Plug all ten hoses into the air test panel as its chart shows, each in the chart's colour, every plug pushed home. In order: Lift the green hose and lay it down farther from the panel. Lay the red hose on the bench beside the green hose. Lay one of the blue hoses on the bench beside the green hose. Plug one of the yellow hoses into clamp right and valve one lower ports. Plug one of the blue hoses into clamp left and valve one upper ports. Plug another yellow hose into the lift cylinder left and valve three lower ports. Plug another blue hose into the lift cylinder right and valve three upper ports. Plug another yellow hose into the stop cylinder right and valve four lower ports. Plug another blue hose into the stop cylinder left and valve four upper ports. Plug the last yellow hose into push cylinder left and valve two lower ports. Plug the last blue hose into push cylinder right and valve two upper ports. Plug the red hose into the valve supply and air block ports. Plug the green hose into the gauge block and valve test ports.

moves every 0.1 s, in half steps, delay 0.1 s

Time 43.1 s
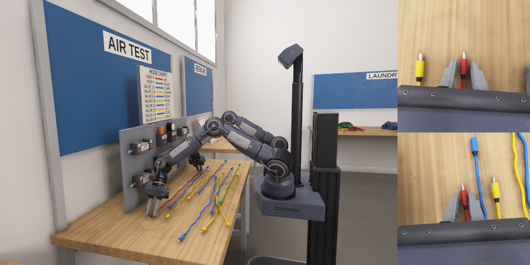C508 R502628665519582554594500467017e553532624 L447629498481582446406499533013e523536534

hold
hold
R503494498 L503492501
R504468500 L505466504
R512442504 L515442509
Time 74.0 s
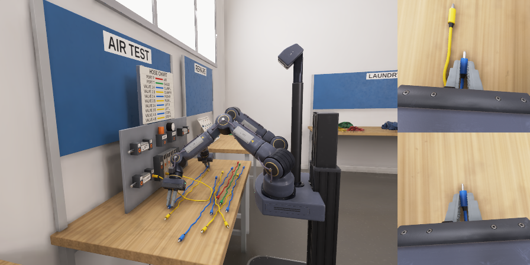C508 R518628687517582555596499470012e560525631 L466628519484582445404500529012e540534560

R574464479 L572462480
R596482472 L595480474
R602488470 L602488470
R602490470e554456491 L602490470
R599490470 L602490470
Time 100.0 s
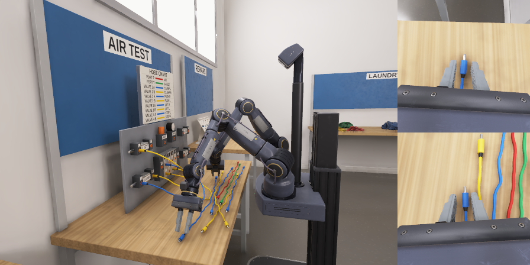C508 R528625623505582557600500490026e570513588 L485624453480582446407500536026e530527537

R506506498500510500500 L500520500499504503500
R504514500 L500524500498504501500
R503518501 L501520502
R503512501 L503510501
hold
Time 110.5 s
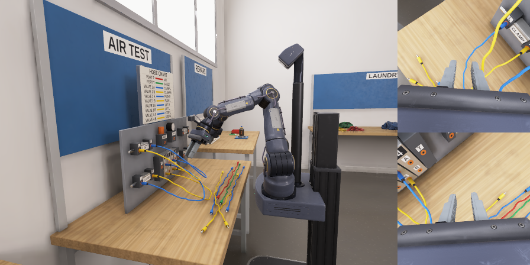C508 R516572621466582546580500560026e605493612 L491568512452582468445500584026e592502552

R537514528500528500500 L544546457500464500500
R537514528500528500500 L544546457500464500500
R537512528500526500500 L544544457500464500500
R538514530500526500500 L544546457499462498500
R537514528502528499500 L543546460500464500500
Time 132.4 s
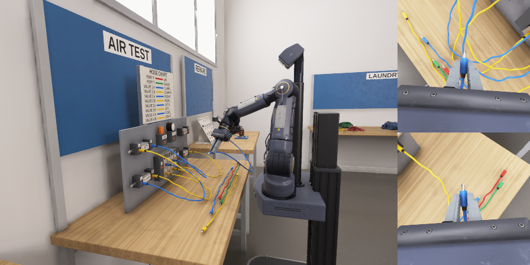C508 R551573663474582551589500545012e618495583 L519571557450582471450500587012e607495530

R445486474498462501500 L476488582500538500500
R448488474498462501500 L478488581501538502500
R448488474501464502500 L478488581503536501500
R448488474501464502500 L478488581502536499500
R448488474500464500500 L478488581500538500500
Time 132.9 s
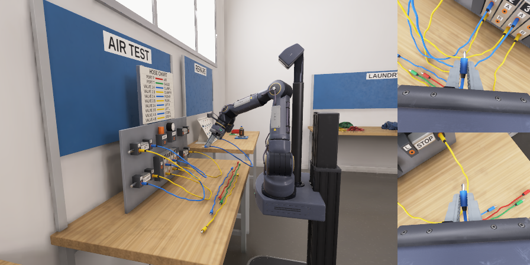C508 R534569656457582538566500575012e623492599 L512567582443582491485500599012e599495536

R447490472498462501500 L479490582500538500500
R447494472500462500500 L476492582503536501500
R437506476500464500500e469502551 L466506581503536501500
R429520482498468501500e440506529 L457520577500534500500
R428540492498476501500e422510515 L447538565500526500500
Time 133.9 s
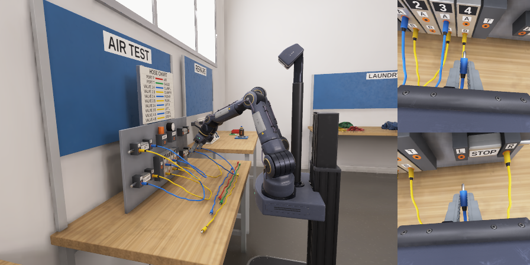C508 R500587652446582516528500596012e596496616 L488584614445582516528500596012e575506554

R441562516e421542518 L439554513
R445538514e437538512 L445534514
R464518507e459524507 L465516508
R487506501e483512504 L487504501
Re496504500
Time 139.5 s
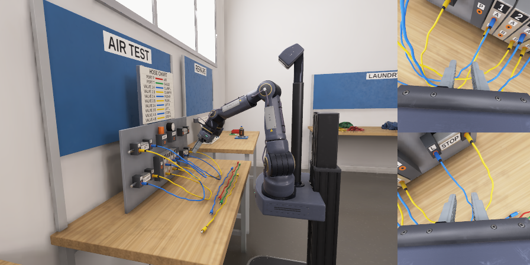C508 R519574646460582540571500571026e605495588 L495574567443582492486500599026e588495534

R553524487500532500500e497526428 L518526395500472500500
R549530488500532500500 L515532398500472500500
R549536488500532500500 L513536399499472498500
R548536486502532499500 L513536399499472498500
R546536487499530498500 L513534399498472501500
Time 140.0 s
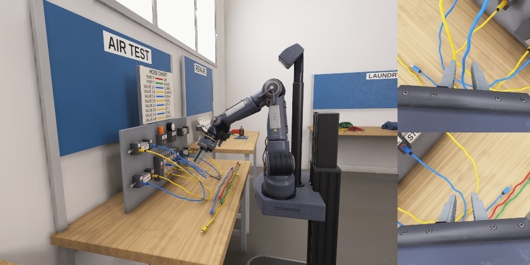C508 R533582643473582550588500547026e605502570 L498582539447582478461499592026e593494530

R548536486499530498500 L513536399498472501500
R548538486500532500500 L514536400500472500500
R548538486500532500500 L514536400500472500500
R546536487500530500500 L513534401500472500500e465504501
R546536487500530500500 L514534403498472501500e456500483
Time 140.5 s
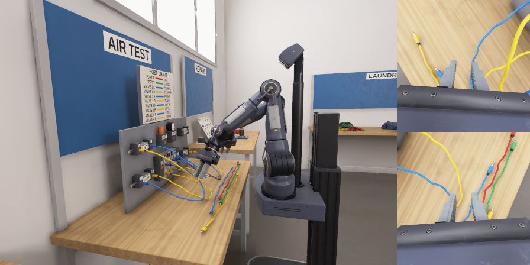C508 R545593639489582556598500519026e602512556 L501593511455582465438500578026e589494533

R547536484500530500500 L516536402500474500500e450502482
R549536483500530500500 L516536402500474500500e445508492
R548536486500530500500 L516536402500472500500e442512495
R546536487500530500500 L515536405500474500500e435516494
R545538485500530500500 L514536403498474501500e427520494
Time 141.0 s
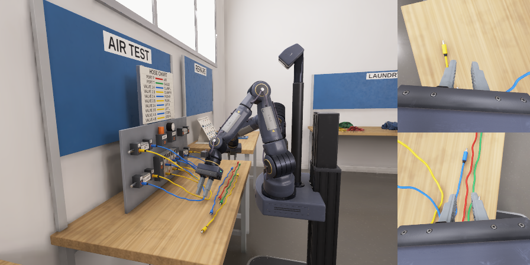C508 R558603635505582557599500490026e600522546 L504603484466582455420499560026e575496529

R542548487500528500500 L513544416498476501500e419530500
R532562491498520501500 L510560439500482500500
R522570493497512499500 L508570461500488500500
R511566498 L505564485
R504550500500502500500 L503548498
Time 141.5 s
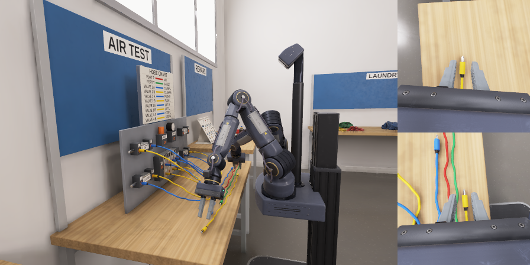C508 R566619632516582555596500471026e593531542 L506619466474582449411500545026e552505531

R503520501 L504518502
hold
hold
L501498502
hold
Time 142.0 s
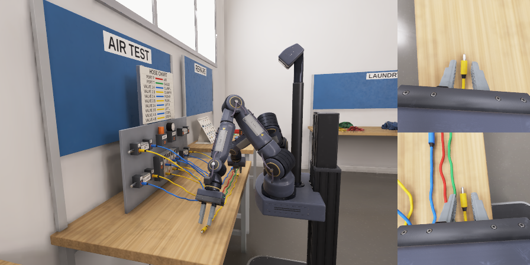C508 R566623632517582555596500471026e589534542 L506623466474582449411499545026e545511535

hold
R501500502 L500498504
R500500504
hold
hold
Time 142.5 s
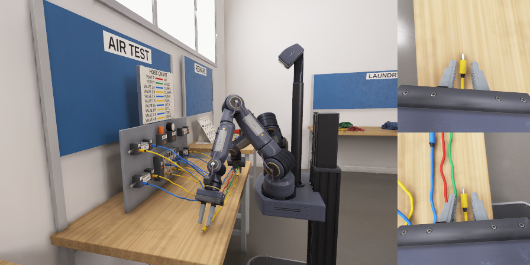C508 R566623632517582555596500471026e589533542 L506623467474582449411499545026e545511535

hold
R503506498500498500494 L501504497499496498500
R506514494500496500500 L501512494499492498500
R505516497 L502514496
R503512501 L502512499498498501500
R503508501 L501508502
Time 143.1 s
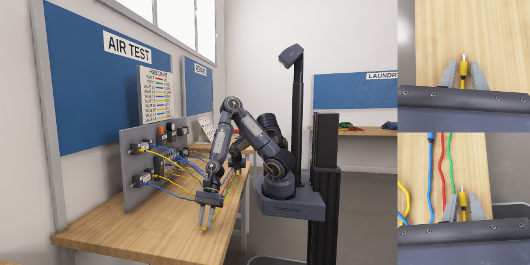C508 R566626631516582555596500473020e589534542 L506626466476582448409501542026e543513535

R503504501
hold
R503500501 L503498501
R503504501 L503504501
R503508501 L503508501
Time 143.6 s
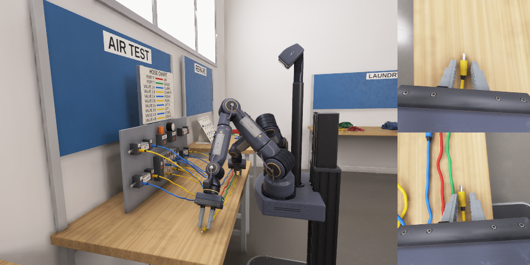C508 R566627631516582555596500473020e588535542 L506627466476582447409500542026e541515537

R501508502 L501506502
R501506502 L501502502
hold
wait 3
R502500499500500500480 L503498501500500500474
hold
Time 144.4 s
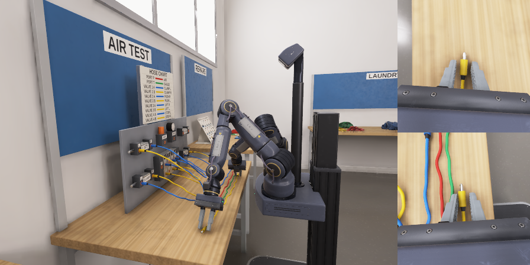C508 R566629631516582555596500473020e587535542 L506629466476582447409500542026e540517538

hold
hold
hold
hold
hold
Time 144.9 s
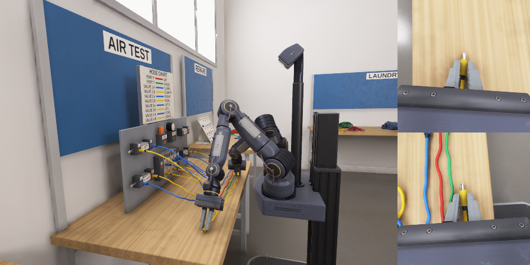C508 R566629631516582555596500473012e587536542 L506629466476582447409501542012e540517537

Re495476518
Re490454537
Re489448545
Re490454544
Re490458544
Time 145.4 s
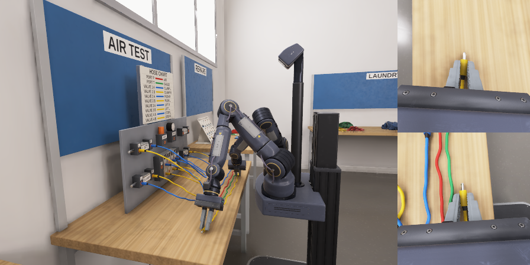C508 R566629631516582555596500473012e585528549 L506629466476582447409501542012e540517538

Re491460546
Re491464546
Re490468544
R503482501e508464538 L501482502
R502452499 L502454503
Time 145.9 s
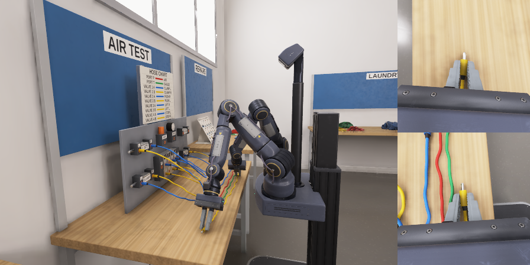C508 R566629631516582555596500473012e583517561 L506628466476582447409501542012e540517537

R500426500500496500500 L502428511500502500500
R494410502500492500500 L501418521500506500500
R489402505500490500500 L499416532500510500500
R484396508502486499500 L499414539500512500500
R485396510502484499500 L497414540500514500500e602454463
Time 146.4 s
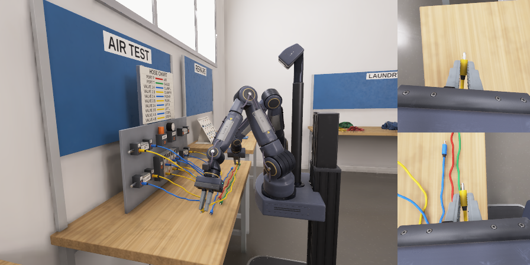C508 R564606631512582555598500479012e602504568 L506608471473582449412500547012e559501530

R484396508502484499500 L495414541498514501500e598464456
R481398507501482502500 L497416547498516501500e592474458
R476396511501478502500 L496416557500520500500
R474406512502476499500e553484554 L494422565499522498500
R468412513502470499500 L491428579499526498500
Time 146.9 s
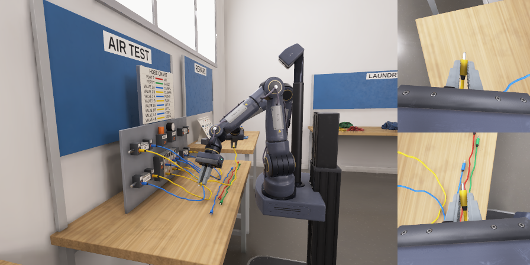C508 R559579634501582557600501497012e624495581 L505586484465582455420500561012e586492518

R462426515502466499500 L491438589498530501500
R459444514500464500500 L493452593498532501500
R461460513500464500500 L491468594500532500500
R461474513501464502500 L492480595502534499500e507498481
R461484513501464502500 L492486595502534499500e500498481
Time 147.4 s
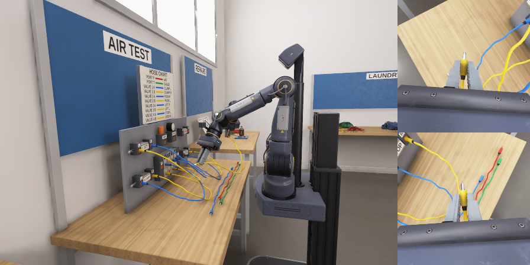C508 R548563638484582555596500529012e632493596 L502573509454582466441501581012e598492514

R460488512500464500500 L491488594501532502500e495500492
R460490512500464500500 L492488595501532502500e491500501
R461490513501464502500 L493490597502534499500
R463490512501464502500 L495492596502534499500
R462490510500464500500 L493490597500534500500
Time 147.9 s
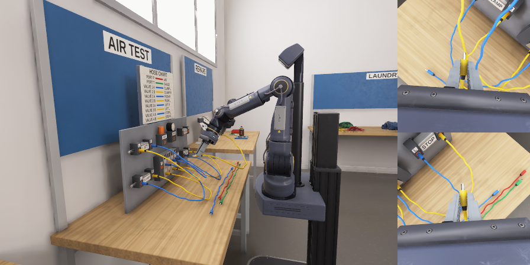C508 R536560642464582545578500562012e633492614 L500570538445582484473501596012e596491514

R462490510500466500500 L494488594500534500500
R462490510500464500500 L495490596502534499500
R462490508500464500500 L495490596503534501500
R463490509498464501500 L495490596501534502500
R459488510498464501500 L490498595500532500500
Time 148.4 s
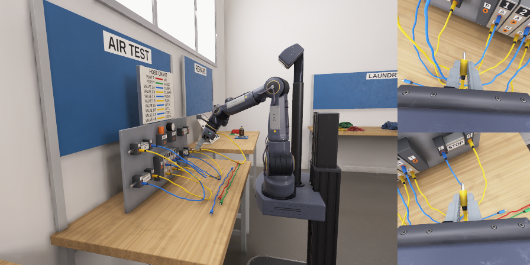C508 R525558645452582530553500585012e630494627 L498568565443582502504501600012e591492520

R453490511500466500500 L482512595502532499500
R445492514501470502500 L472532587502528499500
R440496515501474502500 L463552571502522499500
R440500517500482500500 L456570554501516502500
R444502517500492500500 L452580533501508502500
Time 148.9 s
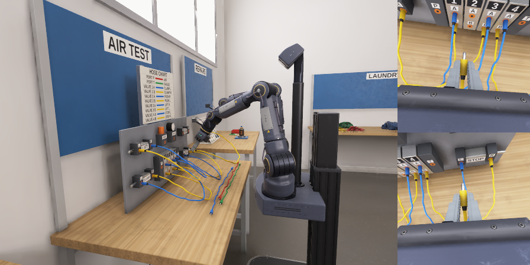C508 R511556649446582517531500595012e620492621 L491576586445582514526501597012e582495532

R449502514501496502500 L451584520
R451504512 L449588514
R449504514 L448584512
R448504515 L445584511500502500500
R448506515 L445566511
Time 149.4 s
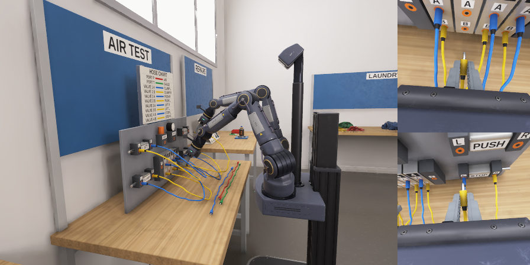C508 R496558654445582516528500596012e603494617 L477600592445582515528501596012e566505548

R449506514 L447542510
R463504509 L462520508
R485500503 L483506504
hold
R503496498
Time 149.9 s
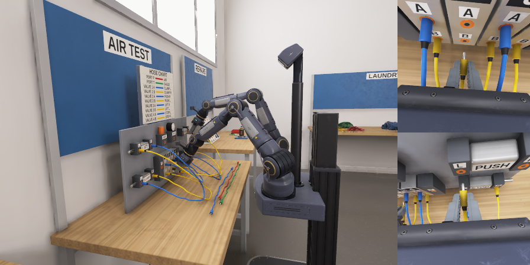C508 R486559656445582516528500596012e591498617 L467608595446582516529501596012e554514553

hold
L501500497
hold
R502498496
hold
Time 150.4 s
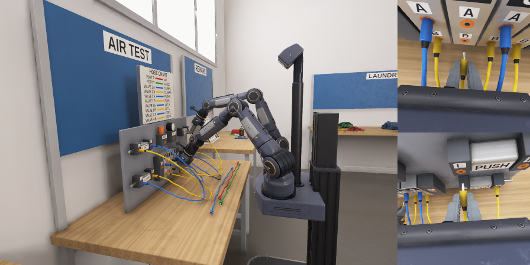C508 R487559656445582516528500596012e591498617 L467608595445582516529501596012e554514553

R502498496
hold
hold
hold
R497498499497500488500 L497498499500498496500
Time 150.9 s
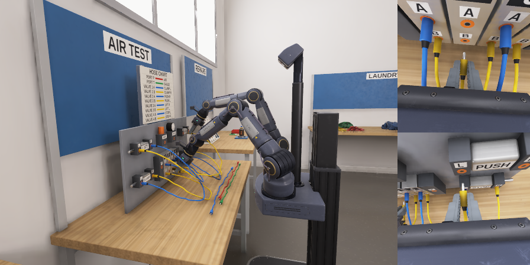C508 R487559656445582516528500596012e591498617 L467608595445582516529501596012e554514553

R491496501494502480500 L493498500501498490500
R488498500496500486500 L488500500499500491500
R489498502498500494500 L488498500
R488498503 L489498505
R485498503 L484498505
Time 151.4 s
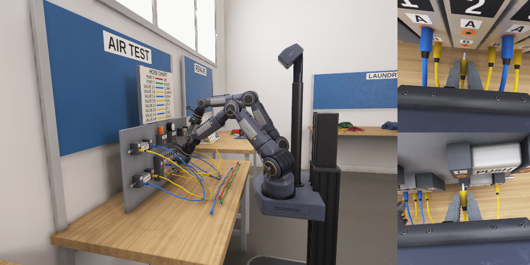C508 R484559657454588514529500596012e583502617 L465609595450585515528500596012e550516551

R483498504 L482500502
R483498504 L483498504
R483498504 L483498504
R482498505 L481498503
R475496506 L477498505
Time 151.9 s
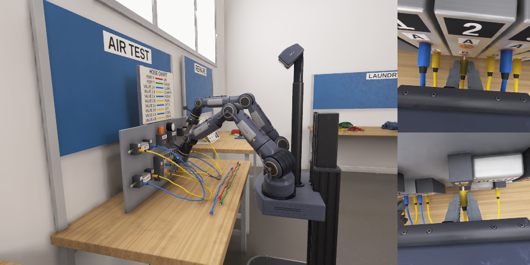C508 R480559658455588513529500596012e578505618 L460609597450586515528500596012e547519552

R475496506 L475498506
R475496506 L475498506
L477498505503500505500
R491496501 L491498501
R500496500 L499498498
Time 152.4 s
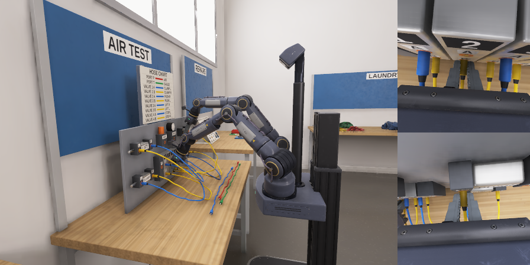C508 R477559659456589513529500596012e574508619 L458609597451586515528500596012e545521552

R503496498 L502498499
R503496498 L503498498
hold
hold
hold
hold
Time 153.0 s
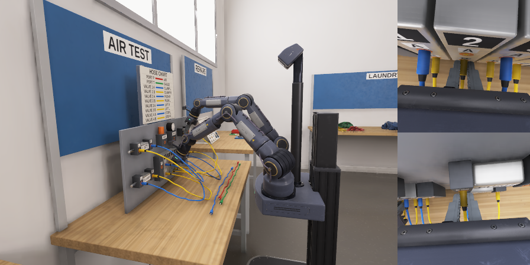C508 R477560659454588514529500596012e576506618 L458609597450585515528500596012e546520552

L504498495
L506498494
hold
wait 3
R503494498501500502514 L506498494499500498514
hold
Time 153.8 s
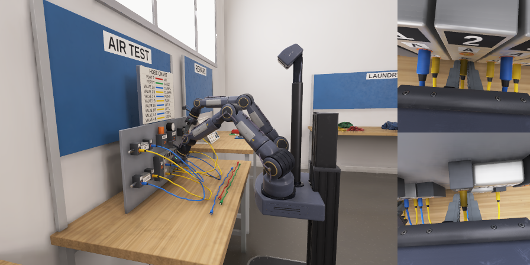C508 R477560659454588514529500596012e577506618 L458609597449585516529499596012e546519552

hold
hold
hold
L503496498
R503496498 L503492498
